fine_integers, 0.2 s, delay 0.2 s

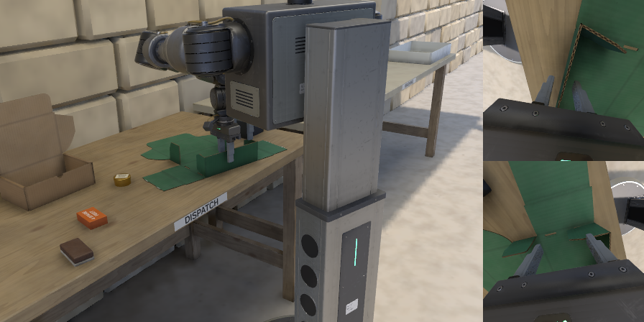R 498 -133 85, -1 0 -100, -100 -4 1, 84. L 407 1 54, 0 0 -100, 100 6 0, 36. Base. Camera -861 831 645, 76 -53 -37, -58 -81 -3
49811,-13250,8478,22656,-21661,-154,8404,40677,115,5415,21561,22803,-22,3636,0,0,0

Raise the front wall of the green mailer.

49778,-13322,8103,22705,-21696,-40,8416,40655,114,4603,21574,22791,-31,36,-2,0,-2
